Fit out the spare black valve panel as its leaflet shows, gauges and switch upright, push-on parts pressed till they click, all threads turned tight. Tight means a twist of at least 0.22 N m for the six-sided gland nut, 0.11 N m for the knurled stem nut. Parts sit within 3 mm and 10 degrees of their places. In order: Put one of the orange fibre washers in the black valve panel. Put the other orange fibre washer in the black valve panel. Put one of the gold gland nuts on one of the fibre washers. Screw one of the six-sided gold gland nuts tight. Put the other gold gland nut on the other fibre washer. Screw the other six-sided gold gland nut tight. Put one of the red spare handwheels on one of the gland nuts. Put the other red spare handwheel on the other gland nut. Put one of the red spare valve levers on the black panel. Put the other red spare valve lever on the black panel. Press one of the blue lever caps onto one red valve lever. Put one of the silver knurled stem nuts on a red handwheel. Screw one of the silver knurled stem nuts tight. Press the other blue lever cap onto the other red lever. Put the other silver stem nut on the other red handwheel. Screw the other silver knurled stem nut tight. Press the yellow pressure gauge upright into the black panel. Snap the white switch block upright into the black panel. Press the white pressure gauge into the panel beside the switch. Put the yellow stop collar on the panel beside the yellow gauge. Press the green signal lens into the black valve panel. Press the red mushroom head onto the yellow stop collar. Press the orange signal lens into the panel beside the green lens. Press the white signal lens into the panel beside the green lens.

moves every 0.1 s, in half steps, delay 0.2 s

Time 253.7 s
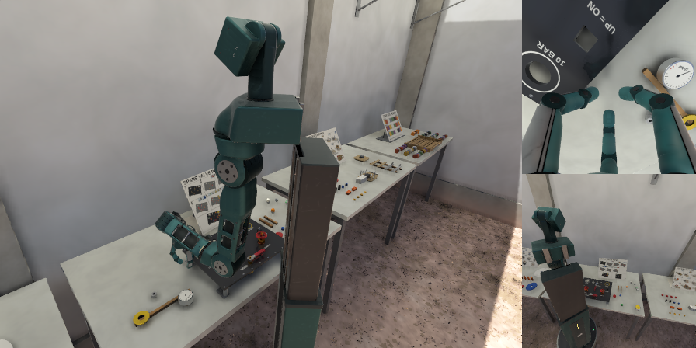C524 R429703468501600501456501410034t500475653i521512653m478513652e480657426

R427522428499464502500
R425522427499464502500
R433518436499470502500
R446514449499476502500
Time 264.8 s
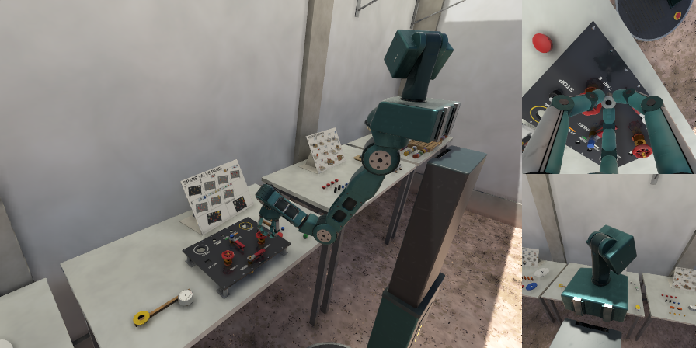C524 R513687502501600500464500407015t500484653i513507653m486508651e565650464

R407490446500476500500t500510495i490490493m508493495
R407490446499478502500t500512494i489489492m510492494
R407490446499480502500t500513494i488488492m510491494
R410496446499482502500i488488492m510491494
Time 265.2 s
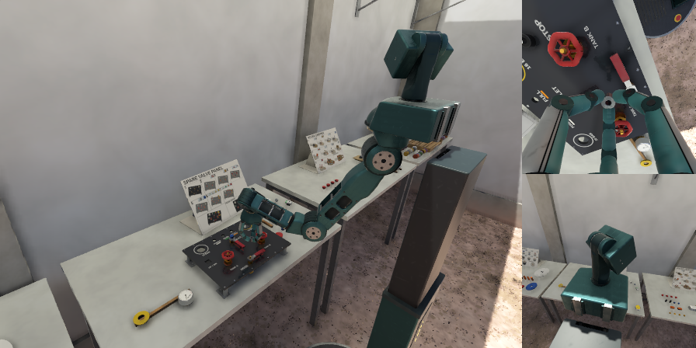C524 R496685492501600500479500402015t500484652i513507653m486508651e555646462

R420504452499484502500t500512494i488488492m510491494
R440516463500490503500i488488492m510491494
R461520475500494503500i489488492m510491494
R483512489i489488492m510491494
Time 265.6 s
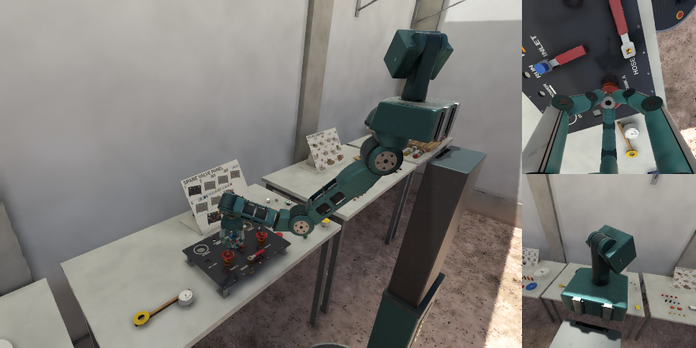C524 R478686481501600500491500400015t500484652i513507652m486508651e542637458

Rt500511495i490489493m508492495
Rt500509496i493491495m505494497
Ri493491495m505494497
R499502502t500510496i492491495m505494497
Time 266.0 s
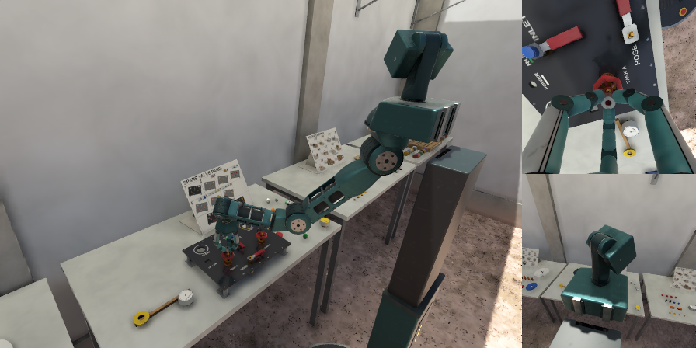C524 R474688478500600500493500400015t500484652i513507652m486508652e539635456

R500506500i492491495m506494497
R502508501i492491495m506494497
R502510501i492491495m506494497
R502512501t500510495i492491495m506494496
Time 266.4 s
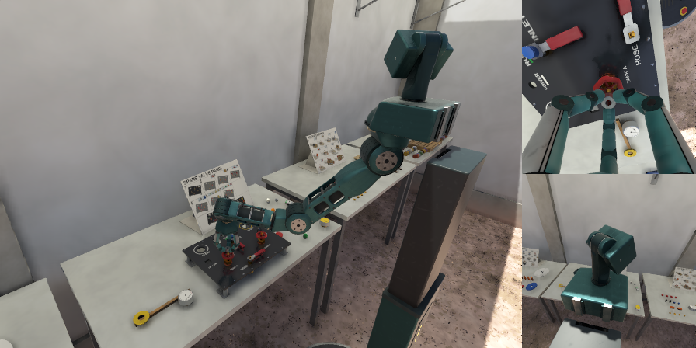C524 R474689479500600500493500400015t500484653i513508653m486508652e539635456

R500512500i492491495m506494496
R500510500i492491495m506494496
Ri492491495m506494497
Ri492491495m506494497
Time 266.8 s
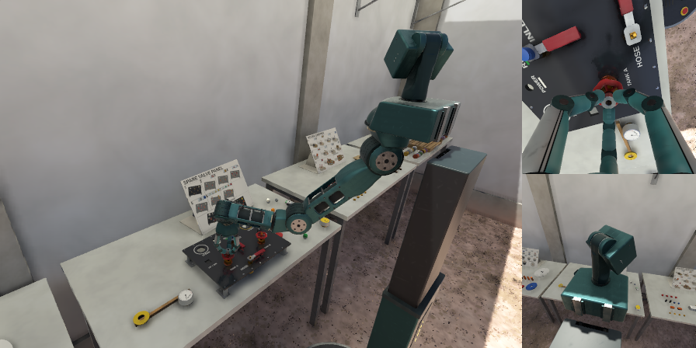C524 R474691479500600500493500400015t500484652i513508653m485508652e539635456

Ri492490495m506494497
Ri492491495m506493496
R500500500500510500500i492491495m507493496
R500500500500540500500i492491495m507493496
R499500502500566500500i492491495m506493496
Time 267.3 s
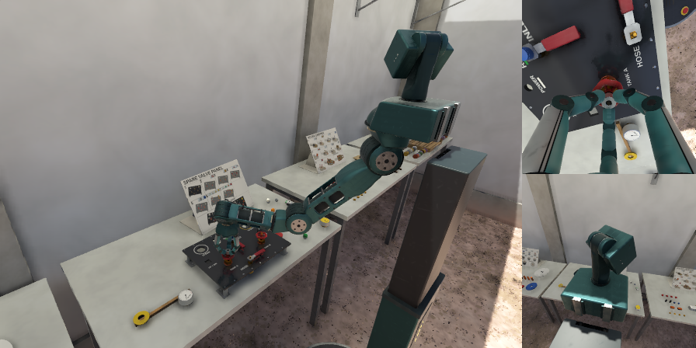C524 R474691479500600500492500400015t500485652i513508653m485508652e539635456

R499502502500578500500i492491495m506493496
R499500502500580500500i491490495m507493496
R499500502498578499500t500511495i490489493m508492495
R499500502498572499500t500508496i492491495m507494496
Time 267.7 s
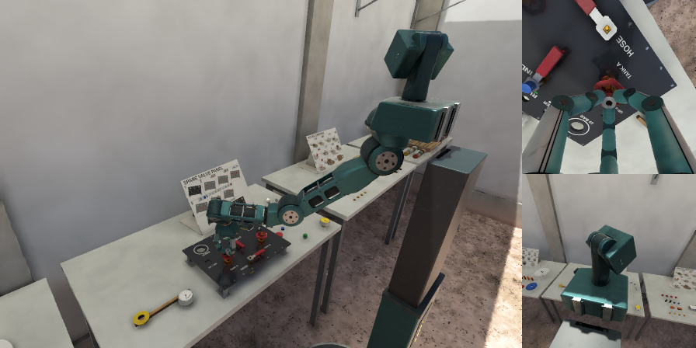C524 R474691479500600500441500419015t500485652i514508653m486508652e529624458

R500500500500548500500t500503499i497497499m502498499
R500500500500516500500t500499500i501500500m499500500
R499500502500476500500t500499500i501501500m499501500
R500502500500444500500t500498500i502501500m498501500
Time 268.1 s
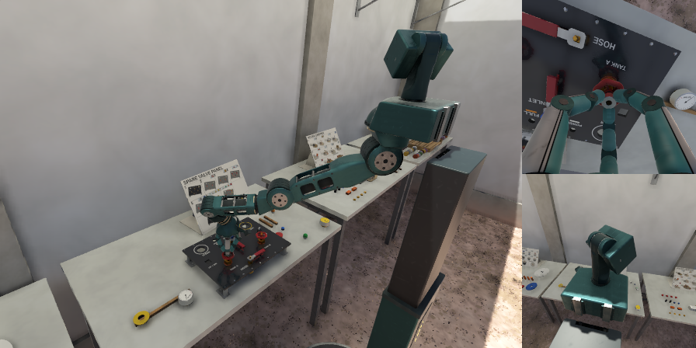C524 R474691479500600500417500444017t500483653i514508653m485509652e522613461

R501502498500428500500t500498500m497501500
R500500500500410500500t500497499i502501499
R500500500500396500500m499500500
R503502500500388500500t500499500i502501500
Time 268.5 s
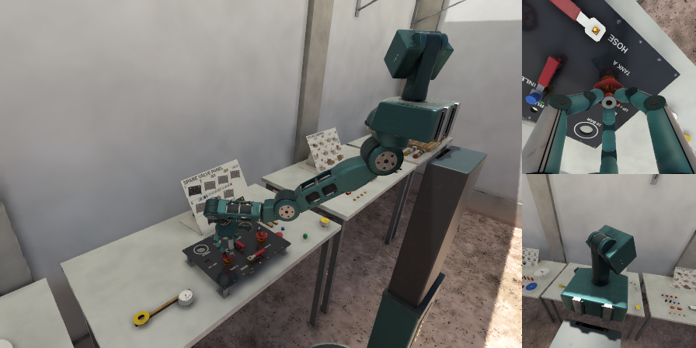C524 R474691479500600500454500411022t500481652i516509653m483510652e531627458

R503500500500386500500i502501500
R503500500500386500500t500499500m499500500
R502500501500386500500t500499500
R502502501499386502500
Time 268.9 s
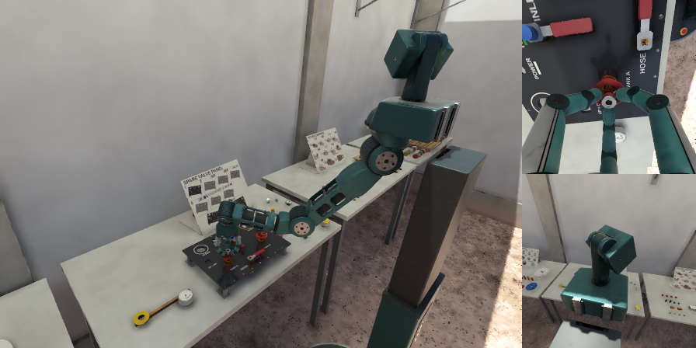C524 R474691478501600500535499406025t500479652i518511653m483510652e545640457

R500500503500392503500t500502501i498499500m501499501
R500500503500430503500t500504501i495497500m503498501
R500500500499482502500t500505500m504498500
R501502498498540499500t500506500i495497500m505497500
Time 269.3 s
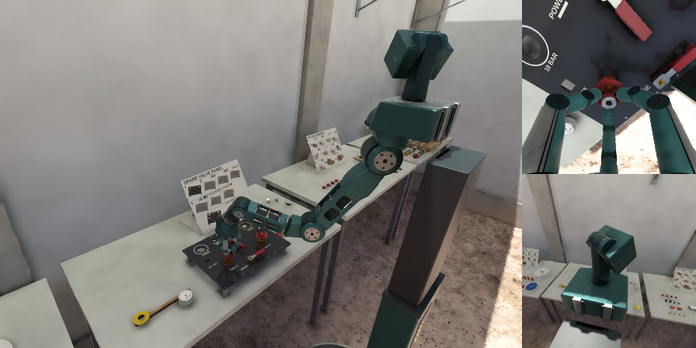C524 R474691479500600501586500449024t500480653i518510653m482510653e553645459

R501502498498586499500i495497500m501499500
R500500500500608500500t500502499i498499499m502499499
R498500499501612498500t500506497i493496496m507496496
R498502499501612498500t500509495i488493493m513493493
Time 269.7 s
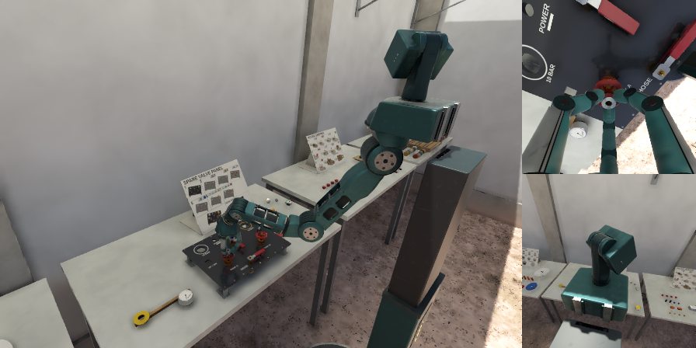C524 R474691479500600499554499416017t500484654i514508654m484509653e549643457

R498500499501612498500t500512494i485492492m515491492
R498498499501612498500i486492492
R497498500501610498500
R499498502501600498500
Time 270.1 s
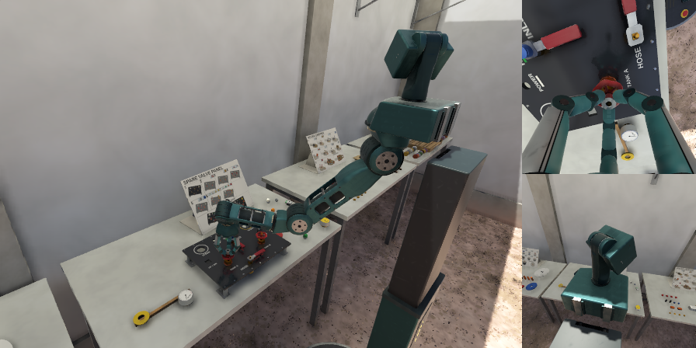C524 R474692479500600499476499403015t500485652i513508652m486508652e536632457

R497498500500588500500
R499498502500576500500t500508497i490495495m510494495
R499498502498548499500t500502499i497498499m503498499
R499498502498514499500t500499500i501500500m499500500
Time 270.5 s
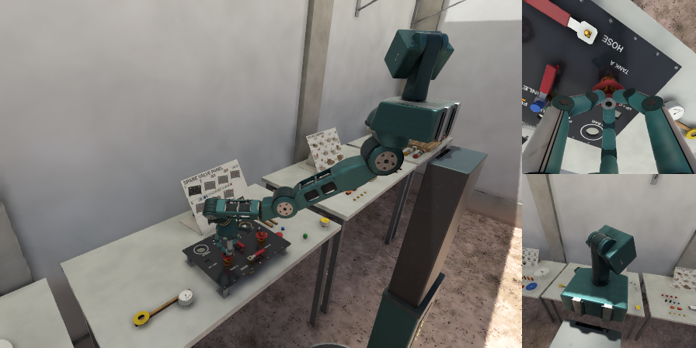C524 R474692478499600500422500438015t500485653i513508652m486508652e524617460

R499498502500474500500t500499500i501501500m499501500
R499500502500446500500t500499500i501501500m498501500
R500500500500430500500t500498499i501501499m498501499
R500500500500412500500t500497499i503502499m497502500
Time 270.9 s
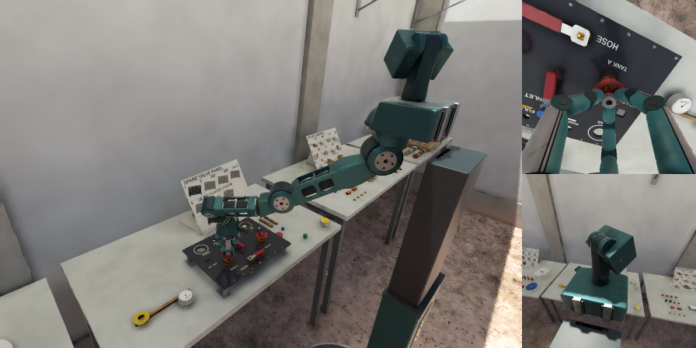C524 R474692479500600500430500429019t500482653i516509653m485509653e526620459

R501502498500396500500
R503502500500388500500
R503500500500386500500
R503500500500386500500
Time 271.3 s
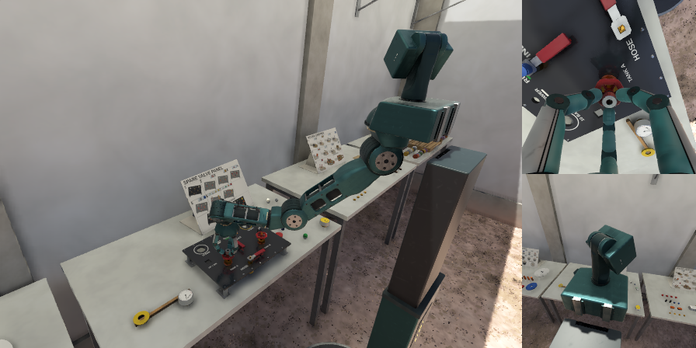C524 R474692479500600499483499401025t500479652i518510652m482510652e535631457

R502500501502386501500
R502500501502386501500
R502500501500392500500t500502500i499499500m502499500
R502500501499432502500t500504500i496498500m504497500
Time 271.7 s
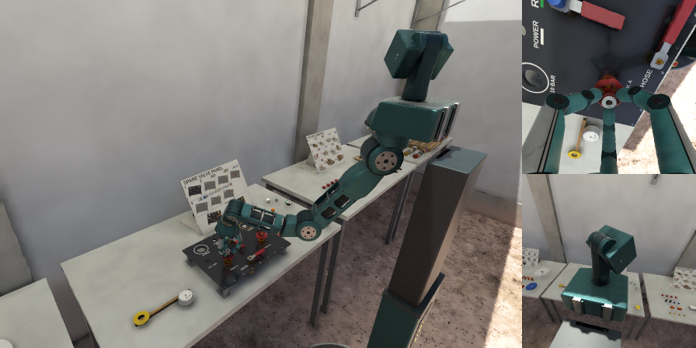C524 R474691479501600500570500429026t500479652i519511652m482511653e551644458

R500500503499482502500t500504500
R500502500500540500500t500504500i496498500m505497500
R501502498500586500500t500505500i496498500m501500499
R500502500500606500500t500499500i496498500m500500499
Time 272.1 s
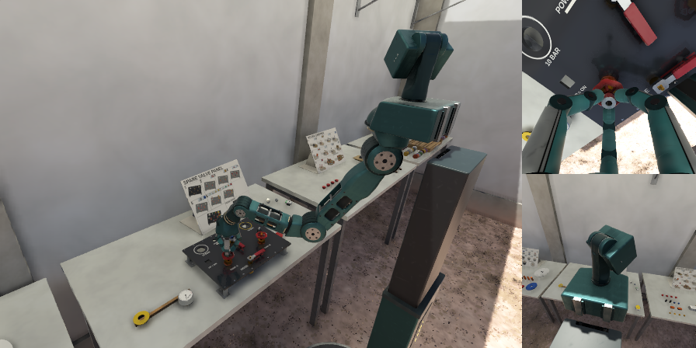C524 R474691479500600500582500443019t500483653i515509652m484509653e553645459

R500502500500610500500t500503498i497498498m505497498
R500500500500612500500t500507496i493496495m511494495
R498498499501612498500t500511495i488493493m515491493
R498498499500612497500t500511495i487493493m515491492
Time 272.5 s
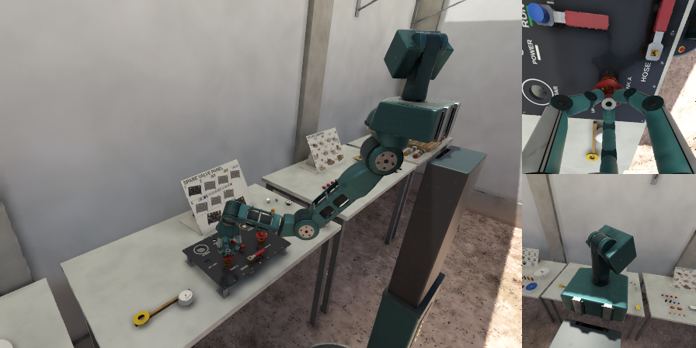C524 R474692479499600499516500401016t500484652i514508652m485508653e543639456

R497498500498610499500
R499496502500598500500
R497496500500584500500
R497498500500574500500t500507497i490495495m511493495
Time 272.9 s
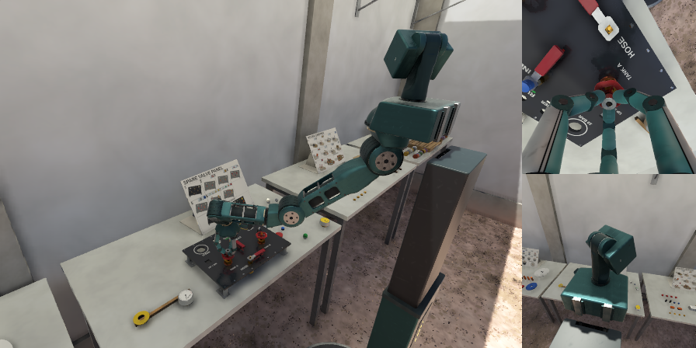C524 R474692479500600500442500419015t500485652i513508652m486508652e529625458

R499498502500548500500t500502499i497498498m504498498
Rt500499500i501500500m499500500
R497498500497480500500t500499500i501501500
R499498502497448500500t500498500i501501500m499501500
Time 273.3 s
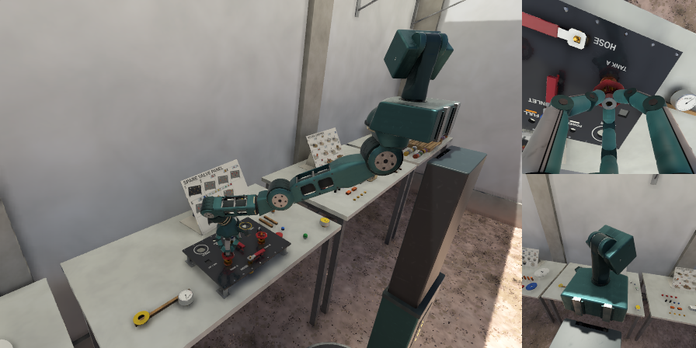C524 R474692479500600501417501444017t500484652i515508652m485509653e522613461

R500500500500432500500t500498500i501501500m498501500
R501500498500416500500t500498499i502501499m497502499
R500502497500400500500m498501500
R501502498500390500500t500499500m498501500
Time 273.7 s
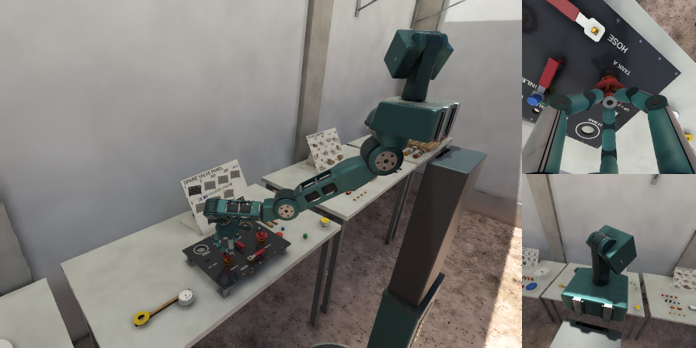C524 R474691479500600500451500413022t500481652i517510652m483510652e531626458

R502500501500386500500t500499501i501500501
R503500503500386500500t500499501
R502500501500386500500
R502502501499386502500t500499500
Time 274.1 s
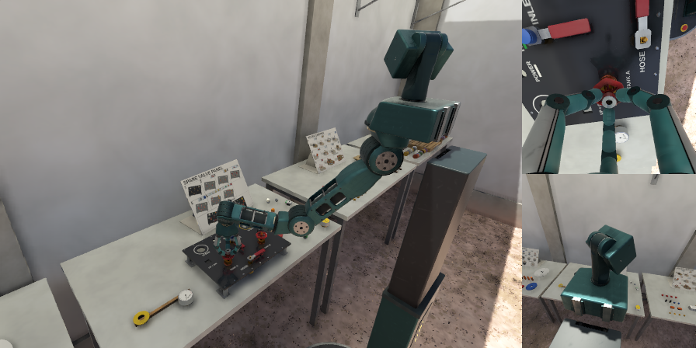C524 R474692479501600500531499405025t500480652i518510652m482511653e545640457

R500502500499388502500t500501500i499499500m501499500
R500500500500422503500t500505500i495497500m504497500
hold
Rt500505500i495497500m505497500
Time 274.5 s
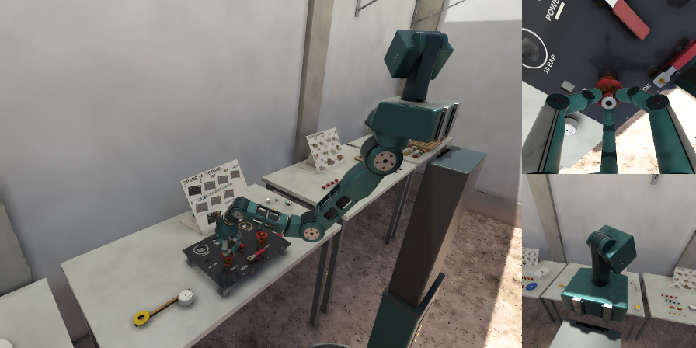C524 R474692479500600500587500451022t500481653i517510653m483510653e553645459

Ri499500500m501500500
Rt500504498i494497497m505497497
Rt500508496i489494494m510494494
Rt500511494i485491491m515492492
hold
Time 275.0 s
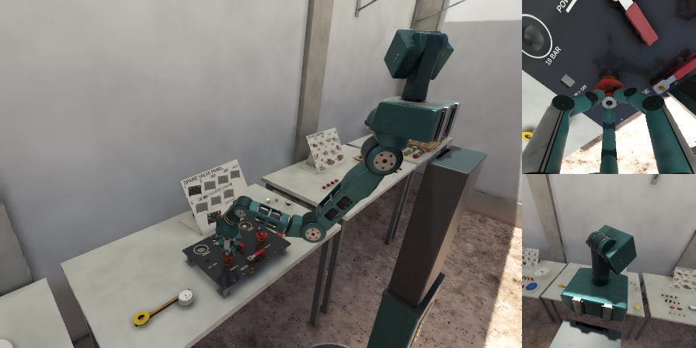C524 R474692479500600500588500453016t500484652i514508653m485508652e554646459

R500500500500514500500
R500500500500556500500m513493493
R500500500500592500500
R500500500501608498500
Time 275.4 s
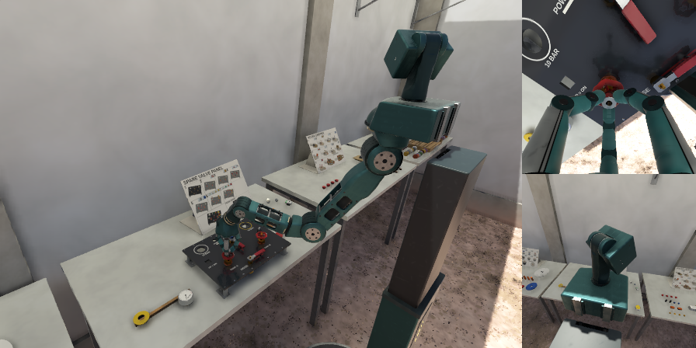C524 R474692479500600500584500445015t500485652i513508652m486508652e554645459

R500500500501612498500
R500500500500612500500
R500498500500610500500
R500498500500610500500
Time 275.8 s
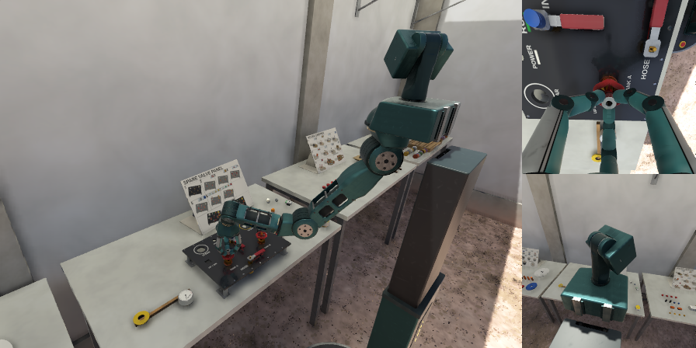C524 R474692479500600500510500400015t500485652i513508652m486508652e542637456

R500498500500606500500
R500498500500594500500
R499498502498584499500
R499498502498568499500t500506497i492495496m508495496
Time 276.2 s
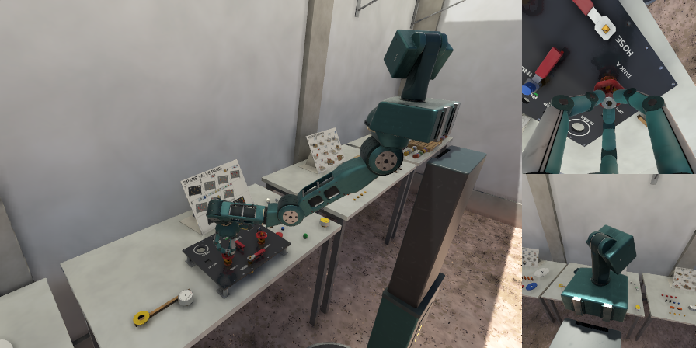C524 R474692479499600500445499417015t500485652i513508652m486508652e532628458

R500498500500540500500t500501499i499499499m501499499
R500500500500504500500t500499500i501500500m499500500
R500500500500466500500t500499500i501501500m499501500
R500500500500442500500t500498500i501501500m498501500
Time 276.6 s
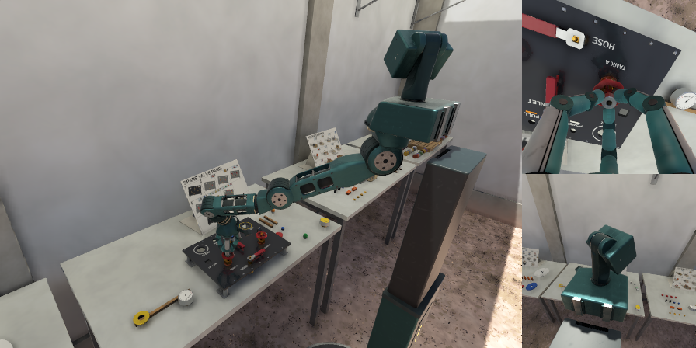C524 R474692479500600500418500443018t500483652i515509653m485509652e522614461

R503500500500430500500t500498500i501501500m497502500
R500500500500412500500t500497500i502501500
R500502500500396500500t500498500
R503502500500388500500
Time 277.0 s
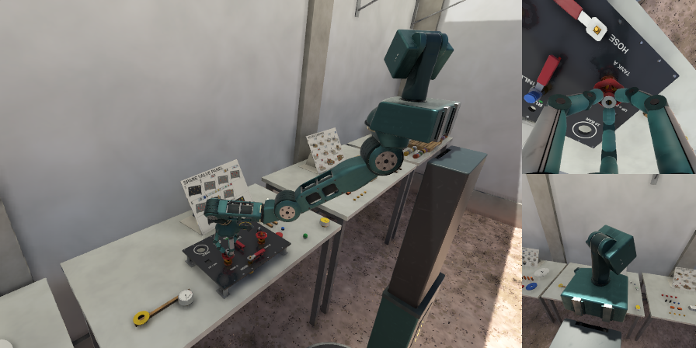C524 R474692479500600499456499410023t500480652i517510653m483510652e532628458

R503500500502386501500
R503500500502386501500
R502500501502386501500i501500500
R502502501500386500500
